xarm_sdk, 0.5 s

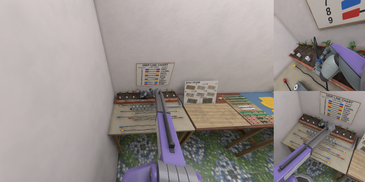R 837 -77 106, -15 84 -52, 99 9 -14, 0, tips 22 37 104, 19 58 102, 7 32 70, -7 29 63, -17 31 56. Base. Camera 36 151 894, 75 -17 -64, -23 -97 0
arm.set_servo_cartesian([836.7, -76.7, 106.0, -164.9, -57.8, 82.6])
arm.set_gripper_position(0)
arm.move_thumb(22.2, 36.9, 103.9)
arm.move_index(19.1, 58.5, 102.2)
arm.move_middle(6.8, 32.1, 69.7)
arm.move_ring(-7.5, 28.9, 63.1)
arm.move_little(-17.0, 31.1, 56.0)
base.move(0.0, 0.0, 0.0)

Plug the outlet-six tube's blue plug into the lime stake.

arm.set_servo_cartesian([838.4, -77.1, 103.1, -165.3, -57.7, 82.9])
arm.set_gripper_position(1)
arm.move_thumb(20.5, 58.9, 87.8)
arm.move_index(22.9, 42.3, 91.3)
arm.move_middle(6.8, 32.2, 70.1)
arm.move_ring(-7.7, 29.1, 62.2)
arm.move_little(-16.1, 31.2, 56.0)
